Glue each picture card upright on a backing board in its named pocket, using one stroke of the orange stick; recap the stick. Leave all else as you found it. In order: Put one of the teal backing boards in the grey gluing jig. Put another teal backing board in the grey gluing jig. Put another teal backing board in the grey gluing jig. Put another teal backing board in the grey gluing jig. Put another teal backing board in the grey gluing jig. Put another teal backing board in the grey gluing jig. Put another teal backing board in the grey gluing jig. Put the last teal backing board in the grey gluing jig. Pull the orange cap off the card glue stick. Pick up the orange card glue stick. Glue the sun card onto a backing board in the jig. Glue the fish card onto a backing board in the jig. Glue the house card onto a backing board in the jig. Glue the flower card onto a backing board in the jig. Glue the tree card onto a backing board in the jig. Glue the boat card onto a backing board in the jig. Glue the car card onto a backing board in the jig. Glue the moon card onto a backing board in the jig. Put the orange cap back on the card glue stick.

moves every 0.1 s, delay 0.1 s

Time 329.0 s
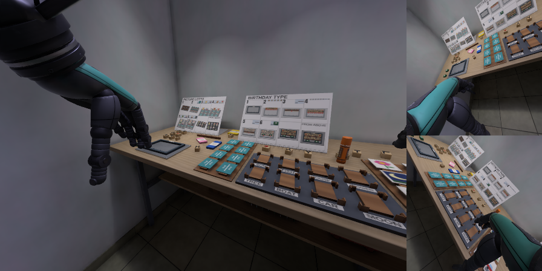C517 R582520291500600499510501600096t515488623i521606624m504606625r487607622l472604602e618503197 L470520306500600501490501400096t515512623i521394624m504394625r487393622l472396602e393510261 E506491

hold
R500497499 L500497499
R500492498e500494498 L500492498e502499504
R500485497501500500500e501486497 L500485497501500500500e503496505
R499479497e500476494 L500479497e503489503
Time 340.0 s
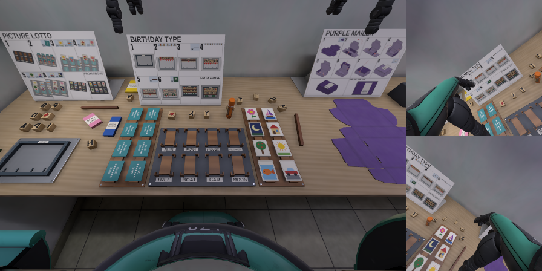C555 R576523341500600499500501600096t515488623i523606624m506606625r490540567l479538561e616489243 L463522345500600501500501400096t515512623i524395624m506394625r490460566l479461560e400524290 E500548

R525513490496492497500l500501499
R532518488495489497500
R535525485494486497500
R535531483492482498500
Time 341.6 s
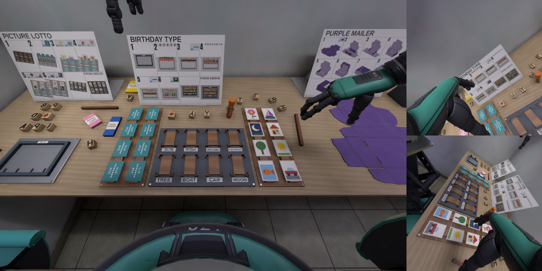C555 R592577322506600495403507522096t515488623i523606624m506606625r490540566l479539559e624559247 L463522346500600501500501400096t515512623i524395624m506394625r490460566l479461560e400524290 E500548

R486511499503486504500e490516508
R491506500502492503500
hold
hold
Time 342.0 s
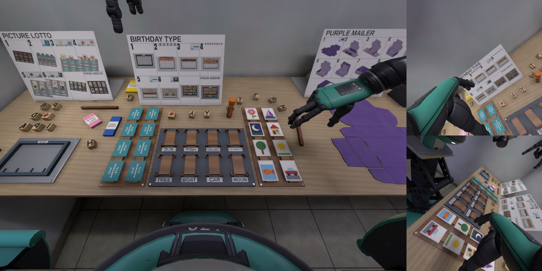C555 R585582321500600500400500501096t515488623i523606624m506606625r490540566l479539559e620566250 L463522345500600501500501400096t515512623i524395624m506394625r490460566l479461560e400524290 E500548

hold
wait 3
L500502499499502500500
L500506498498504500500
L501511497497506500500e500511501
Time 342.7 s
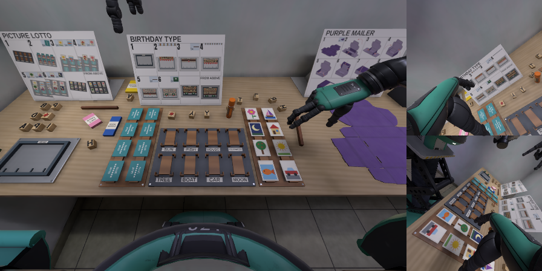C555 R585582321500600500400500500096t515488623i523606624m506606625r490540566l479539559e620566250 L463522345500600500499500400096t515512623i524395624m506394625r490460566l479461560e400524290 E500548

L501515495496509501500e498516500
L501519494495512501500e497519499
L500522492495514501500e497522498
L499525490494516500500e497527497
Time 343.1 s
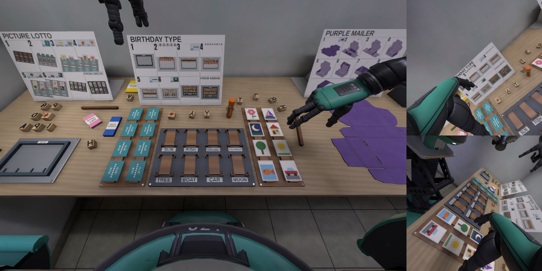C555 R585582321500600500400500500096t515488623i523606624m506606625r490540566l479539559e620566250 L463528343499600495487495401096t515512623i524395624m506394625r490460566l479461560e399529290 E500548

L498528488493518499500e497530495
L497530487493519499500e496532493
L496532486494521499500e496533490
L495533484495522498500e495535487
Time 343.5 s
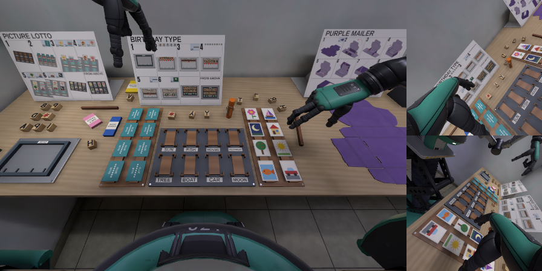C555 R585582321500600500400500500096t515488623i523606624m506606625r490540566l479539559e620566250 L462539339497599487464487408096t515512623i524395624m506394625r490460566l479461560e398541288 E500548

L493533482496522497500e495536483
L491534480496522497500e495536480
L489534479497523496500e495534476
L488534478498522496500e494533473
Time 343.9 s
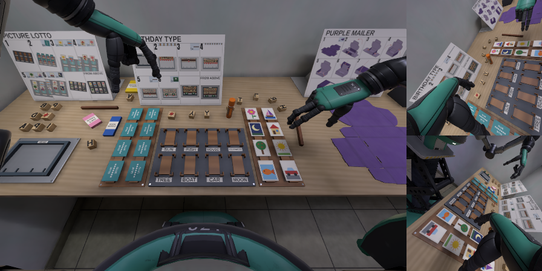C555 R585582321500600500400500500096t515488623i523606624m506606625r490540566l479539559e620566250 L460552332496598483438484423096t515512623i524395624m506394625r490460566l479461560e396555281 E500548

L487533477500521496500e494531470
L486531476501521496500e494528469
L486529476501520496500e495524467
L486528475502519496500e495521466
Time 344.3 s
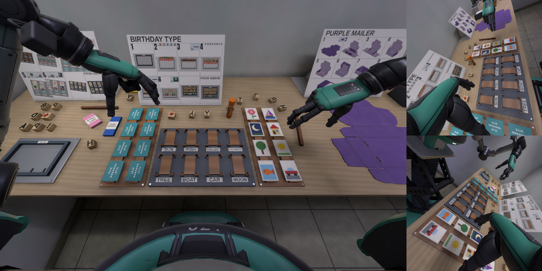C555 R585582321500600500400500500096t515488623i523606624m506606625r490540566l479539559e620566250 L455566323496599484417488446096t515512623i524395624m506394625r490460566l479461560e393567269 E500548

L486525475503518496500e495517465
L486524475503517497500e495514465
L486520477504515497500e495509467
L488518478504514498500e495506468
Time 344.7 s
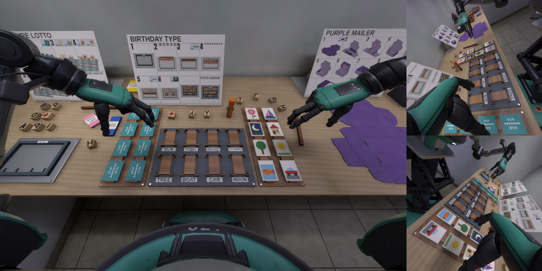C555 R585582321500600500400500500096t515488623i523606624m506606625r490540566l479539559e620566250 L449576313498599489405495468096t515512623i524395624m506394625r490460566l479461560e391575255 E500548

L489517478504513498500e495504470
L490514480503512498500e496501473
L491512482503511499500e496500476
L492509484503509499500e497498479
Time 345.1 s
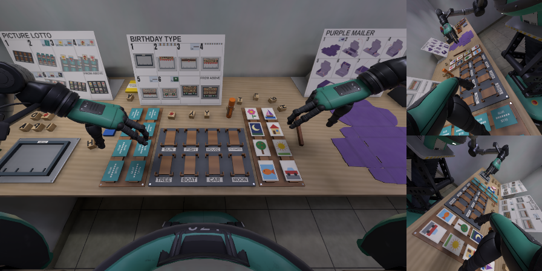C555 R585582321500600500400500500096t515488623i523606624m506606625r490540566l479539559e620566250 L445583305500600495401499485096t515512623i524395624m506394625r490460566l479461560e389577242 E500548

L494508486502508499500e497498482
L495506489502507499500e498497486
L496504492502505500500e498497490
L497503494501503500500e498498493
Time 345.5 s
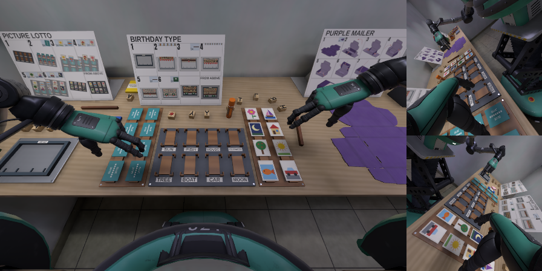C555 R585582321500600500400500500096t515488623i523606624m506606625r490540566l479539559e620566250 L442587299501600499400501497096t515512623i524395624m506394625r490460566l479461560e388577235 E500548

Le499499497
hold
hold
hold
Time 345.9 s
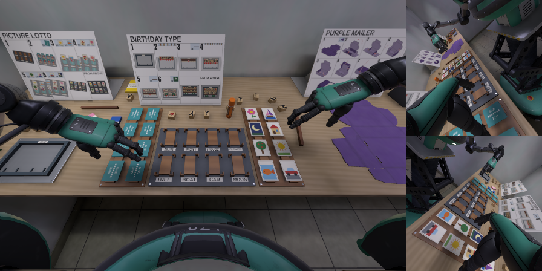C555 R585582321500600500400500500096t515488623i523606624m506606625r490540566l479539559e620566250 L441587298501600500400501500096t515512623i524395624m506394625r490460566l479461560e388576233 E500548

hold
Rt500502500i501495501m500498500 L500509500t500498500i500504501m500502500
Rt500507501i501490501m500493500 L500519500t500493501i500510501m500507500
Rt500512501i500486501m500488500 L500531499t500489501i500515501m500512500
Rt500514501i500488500m500488500 L500538499500500501500t500485501i500512500m500512500
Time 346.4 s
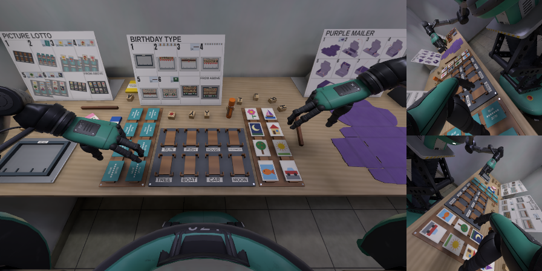C555 R585582321500600500400500500096t515490623i524600625m506604625r490540566l479539559e620566250 L441591298501600500400501500096t515510623i524399625m506396625r490460566l479461560e389577231 E500548

Rt500511500i500489500m500488500 L500536500t500488500i500504500m500512500
Rt500510500i500489500m500488500 L501528500t500496500i500503500m500505500
Rt500511500i500488500m500488500 L500518500t500499500i500501500m501500500
Rt500512500i500495500m500488500 L500511500t500499500i500503500m500502500
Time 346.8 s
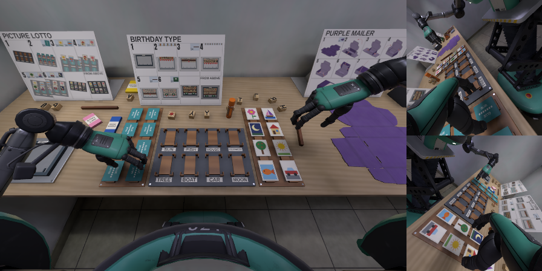C555 R585582321500600500400500500067t515505624i524585626m506588625r490540566l479539559e620566250 L441605298500600499400500500070t515495624i524410626m506410625r490460566l479461560e391579226 E500548

Rt500505500i500495500m501495500 L500504500i500501500
Rt500503500m501495500 Lm500503500
Rt500499500i500499500m500499500
Rt500506499i500497499m500496499r500500499
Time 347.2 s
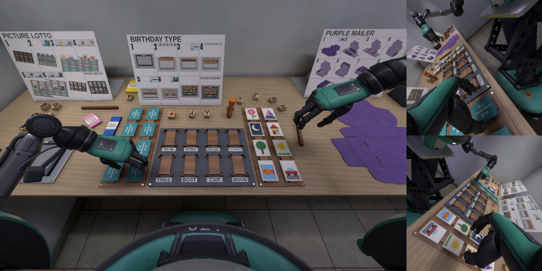C555 R585582321500600500400500500048t515515624i524577626m507578625r490540566l479539559e620566250 L441608298500600500400500500067t515494624i524412626m506412625r490460566l479461560e392580225 E500548

Rt500501500i500499500m500499500r500501500
Rt500504500i500497500m500498500r500501500
Rt500500501i500501500m500501500r500500501
Ri500501500
Rt500499500m500501500
L499503501
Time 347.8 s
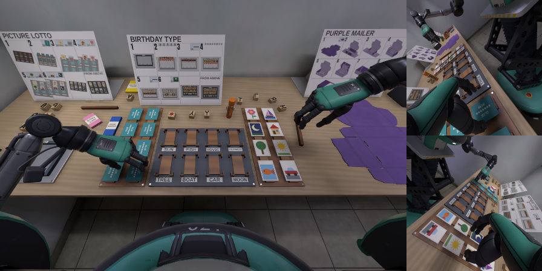C555 R585582321500600500400500500043t515518625i524576625m506576625r490540566l479539559e620566250 L441608298500600500400500500067t515494624i524412626m506412625r490460566l479461560e392580225 E500548

L497508502501500499500
L497513502
L497516502
L498515501
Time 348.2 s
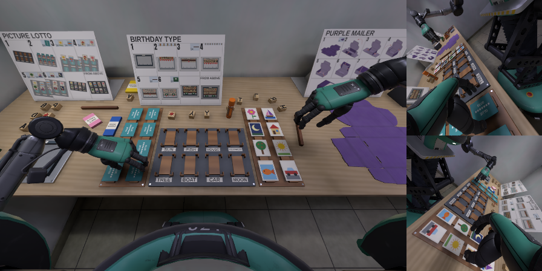C555 R585582321500600500400500500044t515517624i524576625m506577625r490540567l479539559e620566250 L441610299501600501400501500067t515494624i524412626m506412625r490460566l479461560e392580224 E500548

L499513501
L500509500
L500507500
L500504500
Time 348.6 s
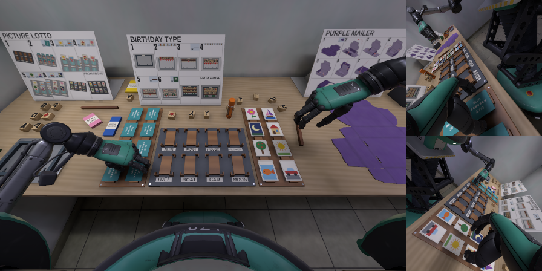C555 R585582321500600500400500500045t515517624i524576625m506577625r490540567l479539559e620566250 L440616299501600500400501500067t515494624i524412626m506412625r490460566l479461560e393581224 E500548

hold
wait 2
L500500500
L500501500
L500503500
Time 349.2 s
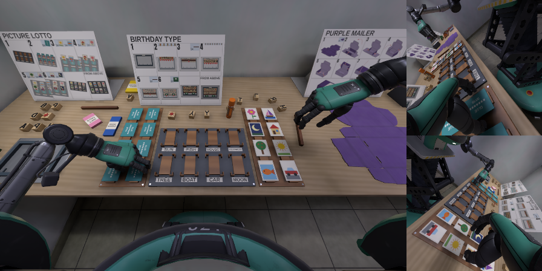C555 R585582321500600500400500500045t515517624i524576625m506577625r490540567l479539559e620566250 L440617299501600501400501500067t515494624i524412626m506412625r490460566l479461560e393581223 E500548

L500503499
L500503499
L500502500
L500503500
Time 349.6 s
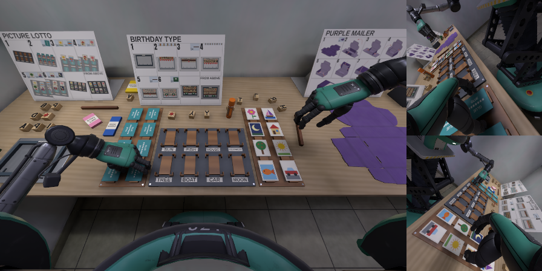C555 R585582321500600500400500500045t515517624i524576625m506577625r490540567l479539559e620566250 L440618299501600501400501500067t515494624i524412626m506412625r490460566l479461560e393581223 E500548

L500503500
L500503500
L500503500
L500500500
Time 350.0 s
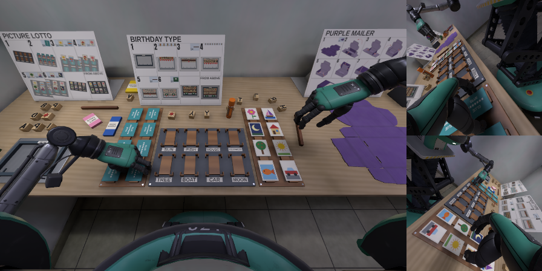C555 R585582321500600500400500500045t515517624i524576625m506577625r490540567l479539559e620566250 L440619299501600501400501500067t515495624i524412626m506412625r490460566l479461560e394581223 E500548

hold
hold
hold
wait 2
L500499500t500498500m500501500
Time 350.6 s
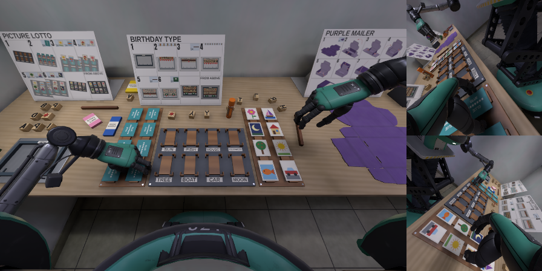C555 R585582321500600500400500500045t515517624i524576625m506577625r490540567l479539559e620566250 L440619299501600501400501500067t515494624i524412626m506412625r490460566l479461560e394581223 E500548

L500498500500499500500t500493500i500502500m500503500r500500498l500500498
Lt500499500i500501500m500501500r499500500l500500499
hold
Lr500500501l500500501
hold
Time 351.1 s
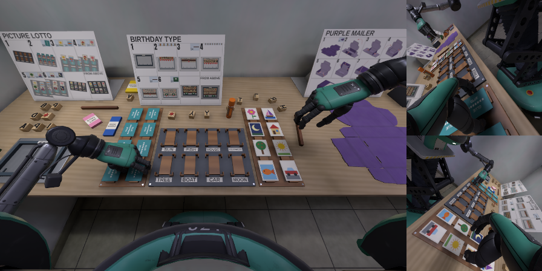C555 R585582321500600500400500500045t515517624i524576625m506577625r490540567l479539559e620566250 L440619299501600501400501499064t515493624i524413626m506414625r490460566l479461559e394581223 E500548

hold
Lt500495500i500504500m500505500
hold
Lt500495500i500504500m500505500
Lt500495500i500505500m500505500
Li500505500m500505500
